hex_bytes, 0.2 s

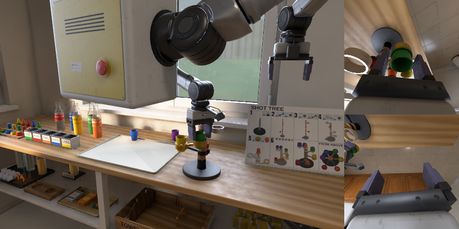R 374 56 754, 0 100 0, 96 0 -28, 94. L 107 290 857, 0 100 -1, -91 0 -42, 60. Base. Camera 1294, 0 23 97, 100 0 0

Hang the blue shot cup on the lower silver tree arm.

8008008008008008000007F78087828008008005C8800800800
